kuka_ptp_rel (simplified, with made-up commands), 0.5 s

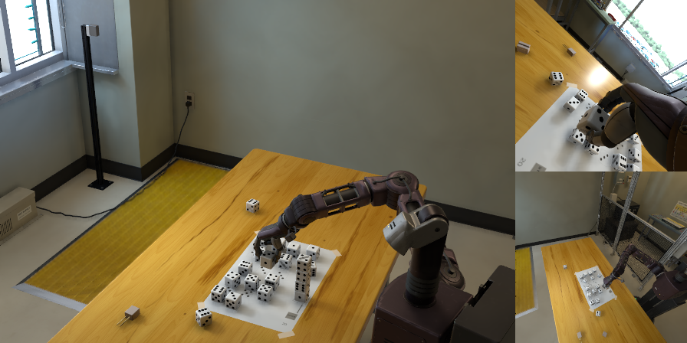R joints 114 46 -115 104 75 -53 53, 557 -145 184, 0 0 -100, 97 22 0, 33, tips 13 14 104, 19 59 105, 5 59 105, -8 34 49, -18 34 44. Torso joints 608. Base. Camera -345 1080 1261, 54 -70 -47, -78 -62 2

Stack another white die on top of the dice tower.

PTP_REL {A1 4.64, A2 18.37, A3 -0.45, A4 6.66, A5 6.30, A6 -1.74, A7 -18.20}
GRIP(18.0)
SET_ring({ring_x -0.1, ring_y 1.0, ring_z -0.7})
SET_little({little_x -0.3, little_y 0.9, little_z -0.6})
SET_torso({t1 -1.2})
